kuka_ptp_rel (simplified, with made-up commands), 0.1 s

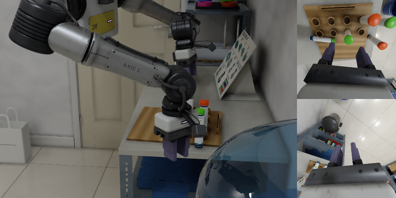R joints 96 68 -121 98 89 -65 66, 481 -450 1072, 1 0 -100, -58 -81 0, 26. L joints 53 45 -74 135 54 -98 78, 367 156 1086, 17 -1 -98, -8 -100 -1, 60. Torso joints 523. Base. Camera 706 -1318 1528, -30 89 -34, 95 32 0

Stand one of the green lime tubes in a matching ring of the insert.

R: PTP_REL {A1 0.02, A2 0.01, A3 0.00, A4 -0.05, A5 0.01, A6 -0.02, A7 -0.06}
L: PTP_REL {A1 -0.58, A2 -0.43, A3 -0.49, A4 -0.60, A5 -0.99, A6 0.43, A7 -0.06}
